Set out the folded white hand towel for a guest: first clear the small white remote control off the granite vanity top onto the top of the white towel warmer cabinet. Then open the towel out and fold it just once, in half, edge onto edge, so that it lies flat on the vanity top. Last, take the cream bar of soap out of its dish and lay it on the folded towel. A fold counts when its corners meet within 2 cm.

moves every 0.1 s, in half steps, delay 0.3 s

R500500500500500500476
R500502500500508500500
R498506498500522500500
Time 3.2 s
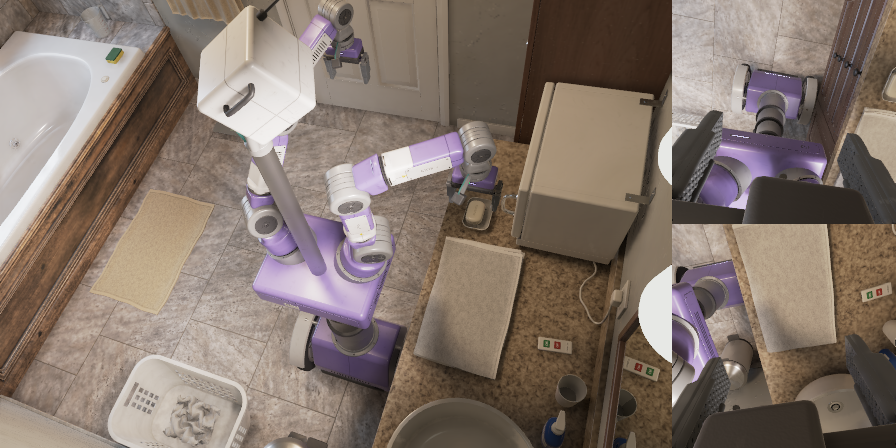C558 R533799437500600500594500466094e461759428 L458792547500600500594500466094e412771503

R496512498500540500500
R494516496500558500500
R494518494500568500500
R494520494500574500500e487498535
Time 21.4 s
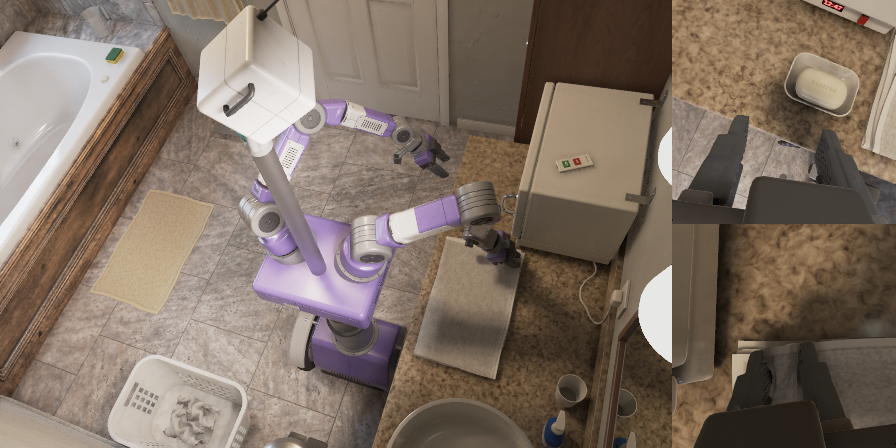C558 R572920452556583493481505402025e535799436 L523878521557582492486500401055e427791517

R497500488500500500492
R497500488500500500494
R499500490500500500495
R499500490
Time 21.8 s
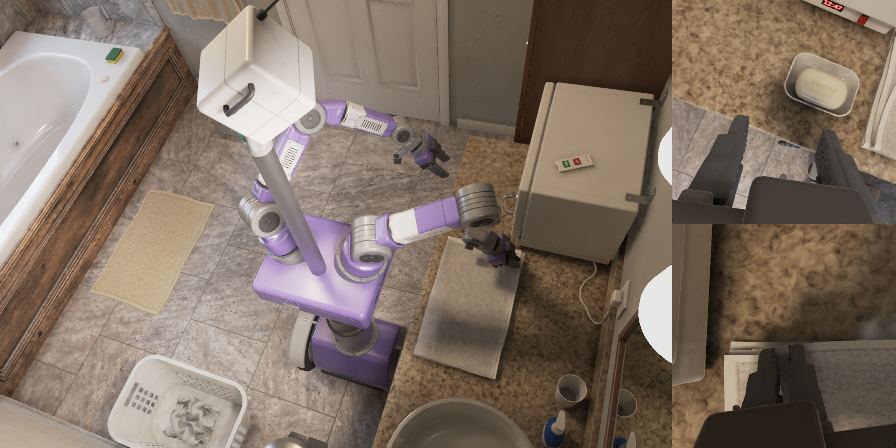C558 R572920450556583494481505402010e535799434 L523878521557582492486500401055e427791517

R499500490
R499500492
R498500496
R498500498
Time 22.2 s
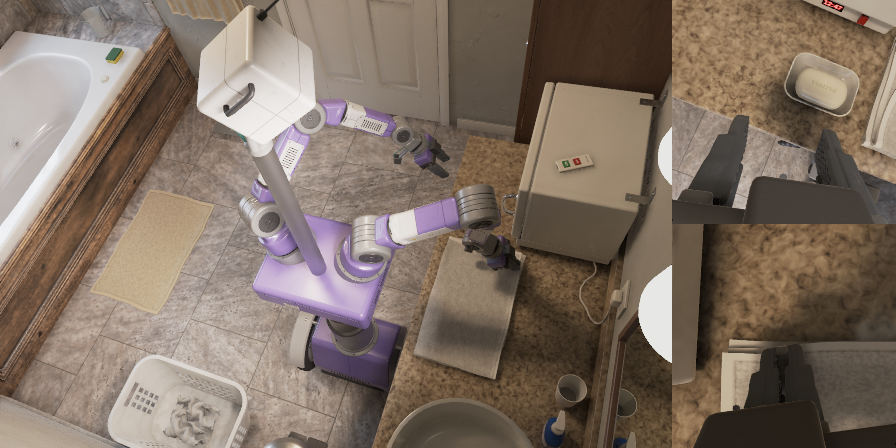C558 R571919448556583494481505402008e535798433 L523878521557582492486500401055e427791517

hold
hold
R500498498502500502500 L502500498
R488484493509498513500 L511506487498500498500
R473468484516496525500 L522516474498500496500
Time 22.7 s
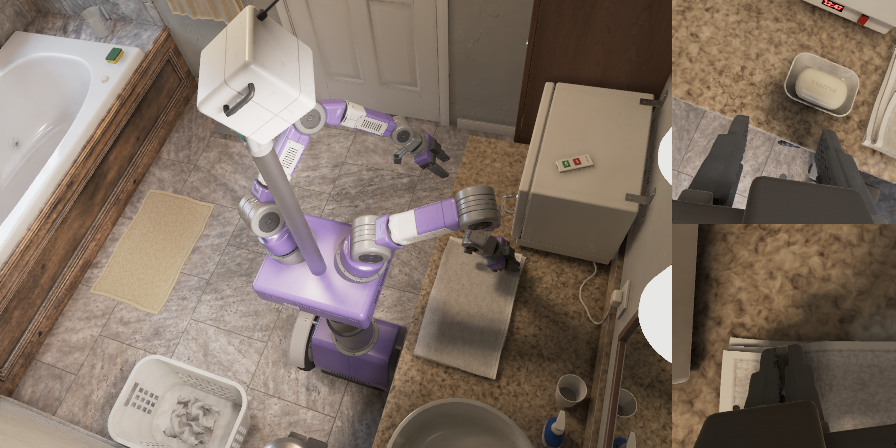C558 R571919447556583494481505402008e535798432 L523878521557582492486500401055e427791517

R458454477520496534500 L531522460498500494500
R448446472521496540500 L538526453499500492500
R436444467519500542500 L541534439499502492500
R426444464513506539500 L539540429501502492500
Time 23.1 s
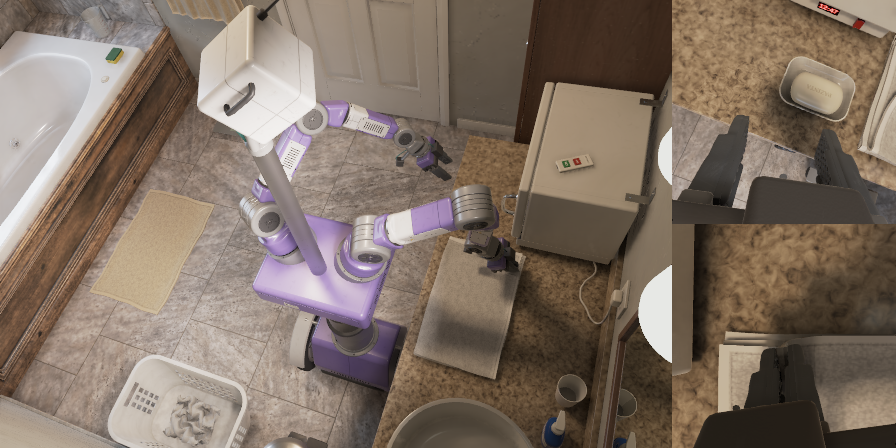C558 R568916445547588500482510402008e530792429 L526880518558581491486499401055e429792516

R421446462509510537500 L538542421501500490500
R419448460507512535500 L538542417499500490500
R421452462508512533500 L540542417499502492500
R428456467506510531500 L544542417499502492500
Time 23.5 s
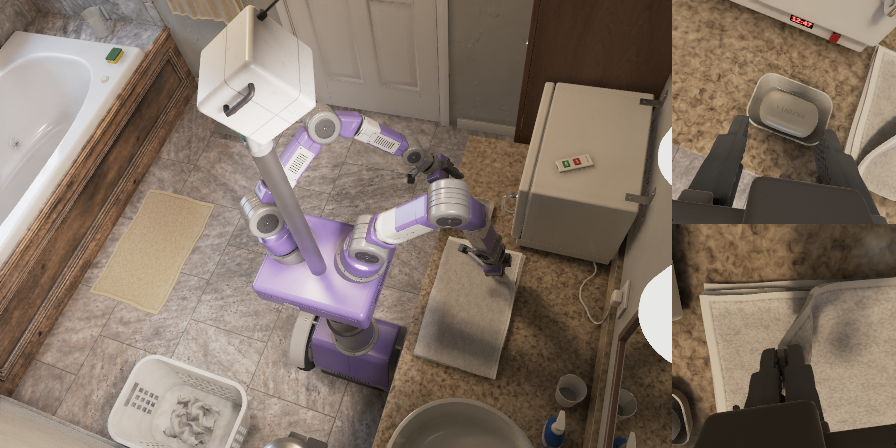C558 R555904438521597512477517404008e516777425 L535887505563577490485500401055e438796510

R446466474504508524500 L550542421
R463478481503506516500 L556540424500500496500
R477488488501502510500 L562538426
R486492493500500506500 L565540429500500498500
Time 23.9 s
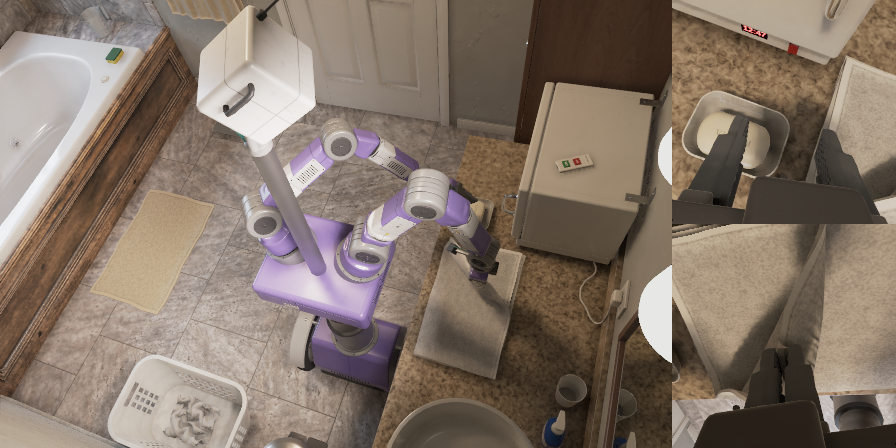C558 R538893430498599517465515408008e504769426 L544897487568573489484500401055e449803499

R492494495500502504500 L563538432498500498500
R494496498500502504500 L559534438
R494496498 L546524451500500498500
R496498498502500502500 L531516466
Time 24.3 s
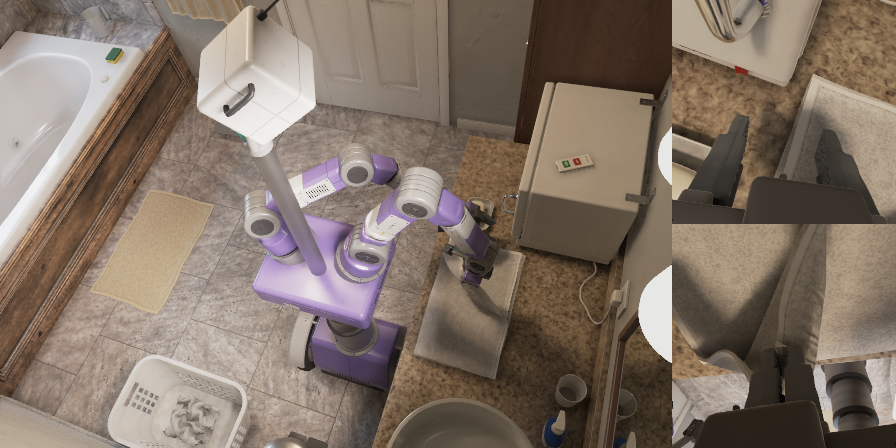C558 R532889427490598518461513409008e501767427 L557906470569572489484500401055e460816483

R500500502500500500500 L502500500500500500500
hold
R502500500
L500500500
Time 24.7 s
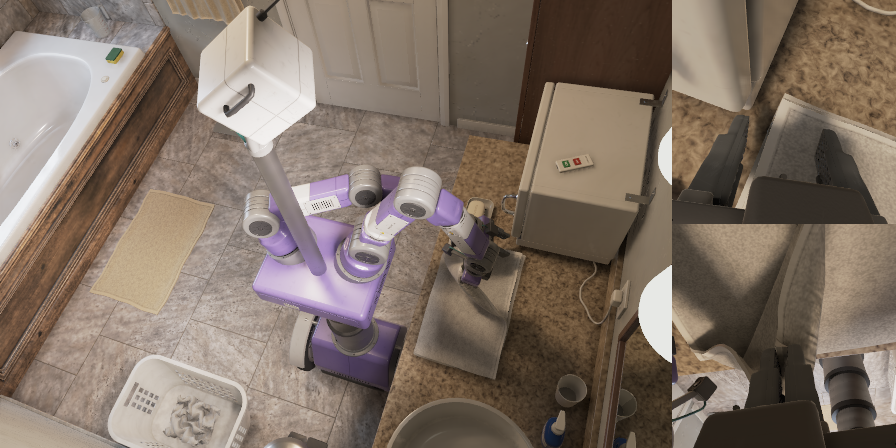C558 R530888427488598519460512409008e500767426 L565910462570571489484500401055e463826474

hold
hold
hold
hold
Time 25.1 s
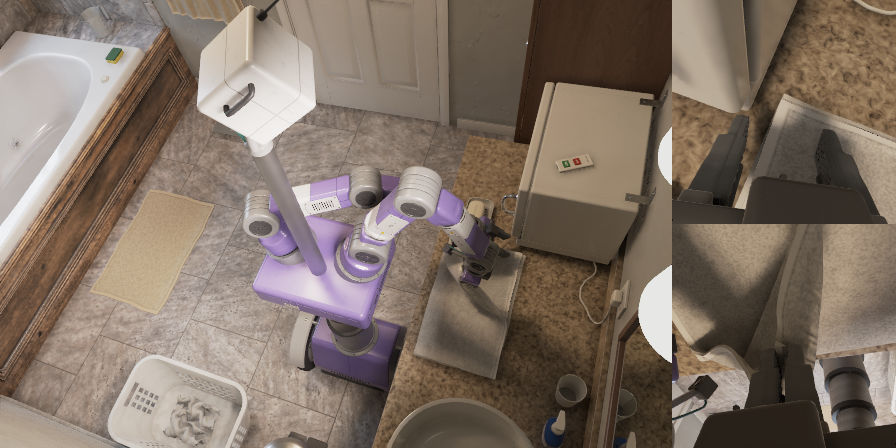C558 R531888427489598518460512409008e500767427 L565910462569571489484500401055e463826474

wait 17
L500502498
L500502494502500500500
L499504490504502498500
L499504488506502498500
L501502490506500498500
L505502492
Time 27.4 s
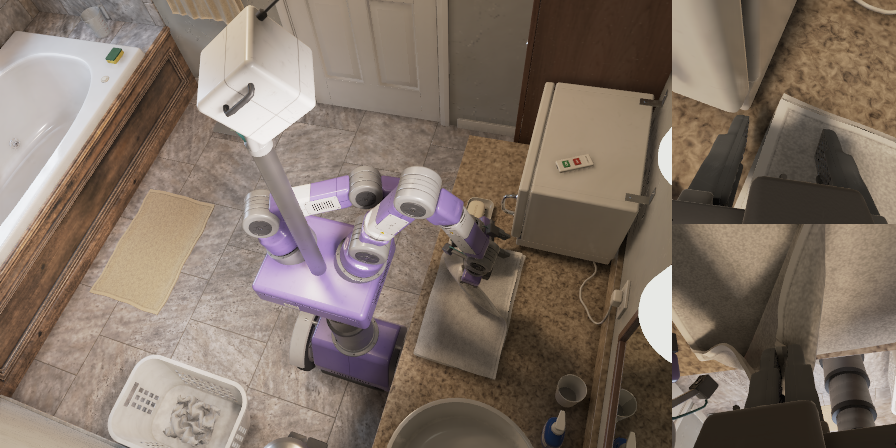C558 R531888427489598518460512409008e500767427 L565911461569571489484500401055e463826474

L504506494
L506508496502500500500
L508506497
L508508497e500516504
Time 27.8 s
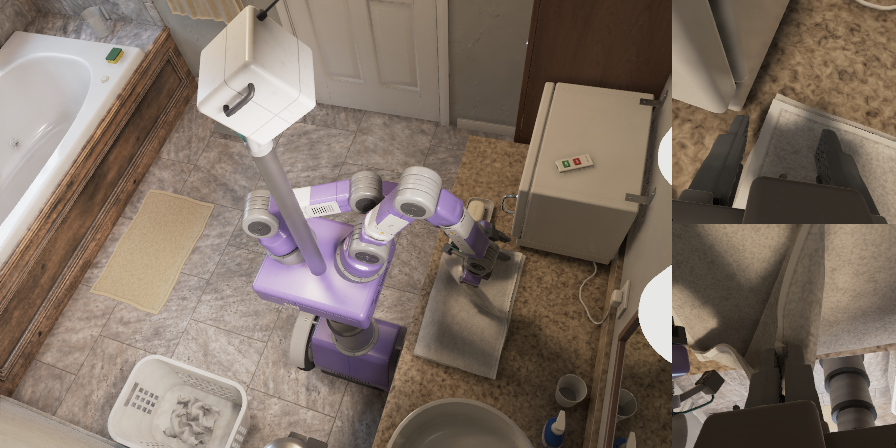C558 R531888427489598518460512409008e500767427 L565911459570571491484504401055e463826470

L508508499
L508508501
L508508499
L508508499
